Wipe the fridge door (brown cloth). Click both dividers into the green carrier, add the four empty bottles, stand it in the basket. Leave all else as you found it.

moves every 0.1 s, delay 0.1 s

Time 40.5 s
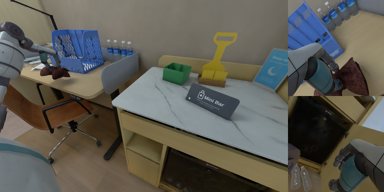C535 R560696202527591532558458570040t521528653i530588654m506588655e472598089 L343565430494600505461502408015t523464653i531429655m505429655e354571316 E540534

L508495441502507509500i497530487
L509501441501507509500i497530486
L511505442501508509500t503455481m501516492
L513512444499508510500i498531486m501516492e498530467
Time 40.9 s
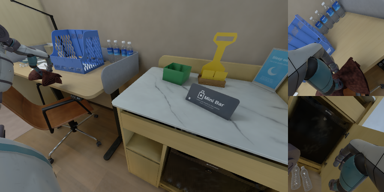C535 R560696202527591532558458570040t521528653i530588654m506588655e472598089 L346564407482598511453502412014t524464654i530429656m506430655e353588304 E540534

L515519447498508510500e498529465
L517526450497509510500
L519533454497509510500t502454481
L521538459497509511500
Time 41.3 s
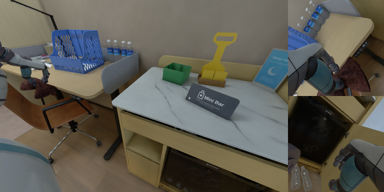C535 R560696202527591532558458570040t521528653i530588654m506588655e472598089 L352571386469594514443494418014t526465654i531430656m506431655e353601290 E540534

L523542464497509511500m501515492
L525545469497509511500
L526548472497509511500i497531485m501515492
L527550476497509511500
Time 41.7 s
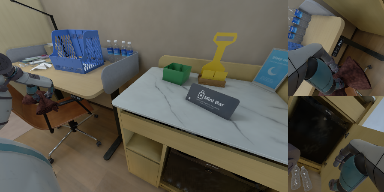C535 R560696202527591532558458570040t521528653i530588654m506588655e472598089 L360588372456588516436482425013t527464654i531430656m507432655e355613273 E540534

L527550479498509510500e510521458
L529550481499509511500e512519458
L530550483500509511500e512517458
L531549485501510511500e510513458
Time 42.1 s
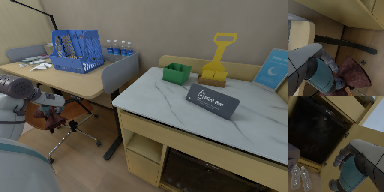C535 R560696202527591532558458570040t521528653i530588654m506588655e472598089 L371608364445581521432470433012t529464654i531430656m507433655e359622256 E540534

L532549486501510511500e510511460
L533548487502510512500e510508462
L535548488503510512500e510506464
L537547489503511512500e511506467
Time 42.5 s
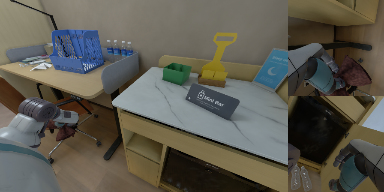C535 R560696202527591532558458570040t521528653i530588654m506588655e472598089 L384627359435570530429460441012t530464654i531430656m507434654e364626240 E540534

L538546489504511513500e511506470
L540544488504512513500e512505472
L541543487504513512500t497454480e512505473
L543539487505513512500m500513493
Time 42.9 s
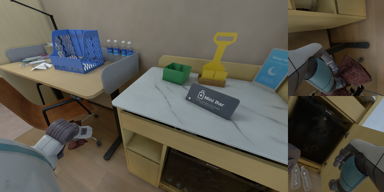C535 R560696202527591532558458570040t521528653i530588654m506588655e472598089 L399645355429556543429450450011t531464654i531430656m507434654e369629227 E540534

L545537485505514511500
L547533483505515511500
L547530482505516510500
L548526480505516509500e510501479
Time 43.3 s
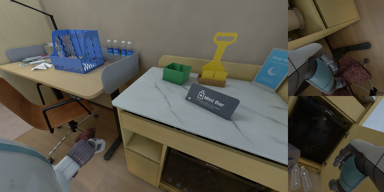C535 R560696202527591532558458570040t521528653i530588654m506588655e472598089 L417659349431541560429442459010t532463654i531430656m507435654e374631218 E540534

L548521477504517507500i497532485e508499480
L549516474504517506500e504496482
L548512473504518504500e499493485
L548508472503518503500e495491486
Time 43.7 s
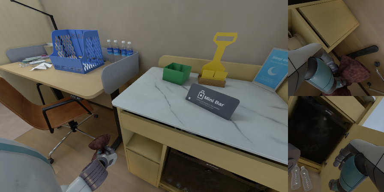C535 R560696202527591532558458570040t521528653i530588654m506588655e472598089 L438666341443530577428437471010t533462654i530428656m507435654e378632210 E540534

L547505470503519502500m499513493
L546502469503519501500t495456481
L545501468503519499500
L544498468503518498500i498535484
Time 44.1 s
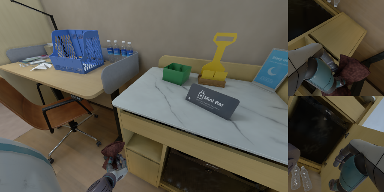C535 R560697202527591532558458570040t521528653i530588654m506588655e472598089 L458668329464525590424436487008t533460653i530427657m504436654e377629204 E540534

L542497469503518498500t495457481
L528498479502512499500m503512494
L512499491i498537484
L501500500500502500500
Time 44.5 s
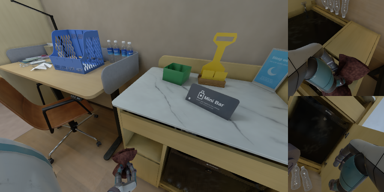C535 R560697202527591532558458570040t521528653i530588654m506588655e472598089 L473667319482522596421438499006t533458653i531426657m505437654e374625202 E540534

L499500501
Li499538483m501512493
Lt495458481
hold
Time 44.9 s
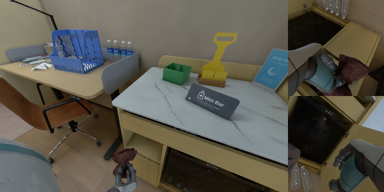C535 R560697202527591532558458570040t521528653i530588654m506588655e472598089 L473667319483522596421438500006t533458653i529426657m507437654e373625203 E540534

hold
hold
hold
hold
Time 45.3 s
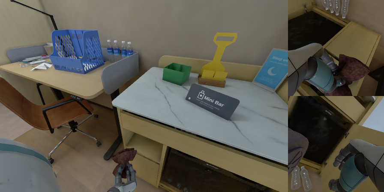C535 R560697202527591532558458570040t521528653i530588654m506588655e472598089 L473667319483522596421438500006t533459653i530426657m508437654e373625203 E540534

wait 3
B498498493
B495493478
B490488460
B485483445
B482480435
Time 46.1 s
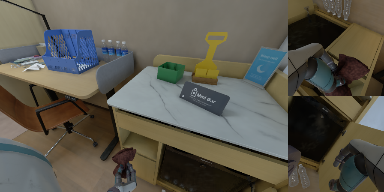C535 R560696202527591532558458570040t521528653i530588654m506588655e472598089 L473667319483523596421438500006t534458653i530426657m508437654e373625203 E540534

B481479429
B481480430
B483482438
B487485451
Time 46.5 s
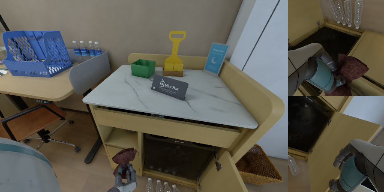C535 R559697202527591532558458570040t521528653i530588654m506588655e472598089 L473667319482522596421438500006t534458653i530426657m508437654e374625203 E540534

Lm499513493 B492490467
B496496485
hold
hold
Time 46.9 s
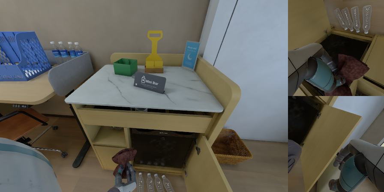C535 R559697202527591533558458570040t521528653i530588654m506588655e472598090 L473667319482522596422438500005t534457653i529426658m508437654e374625203 E540534

hold
hold
hold
hold
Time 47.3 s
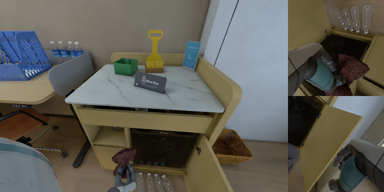C535 R560697202527591532558458570040t521528653i530588654m506588655e472598089 L473667319482522596421438500005t534457653i529426658m508437655e374625203 E540534

hold
hold
hold
hold
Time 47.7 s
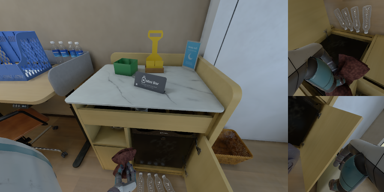C535 R560697202527591532558458570040t521528653i530588654m506588655e472598089 L473667319482522596421438500005t534457653i529426658m508437655e374625203 E540534

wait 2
L508521499506502502500e511505493
L514542499512505504500e523509482
L508555502515510501500e520504478
L496553508513516496500e513498479
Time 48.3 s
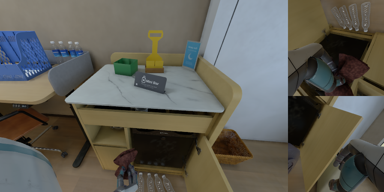C535 R560697202527591532558458570040t521528653i530588654m506588655e472598089 L475674319484514598423436497005t534457653i529426658m508437654e378627200 E540534

L488550517510521495500e505499492
L488544523507524496500
L498528524504520501500
L509511522502514506500e463503563
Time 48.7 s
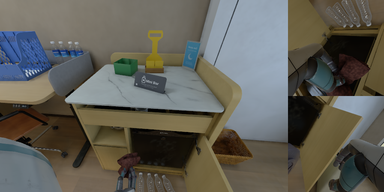C535 R560697202527591532558458570040t521528653i530588654m506588655e472598089 L474693326508499600420440506005t533457653i529426658m508437655e384628194 E540534

L516500520501510509500e453498580
L518499519500508510500i499539483e459496584
L528493520501506513500e470499593
L539485523502503516500e487504600
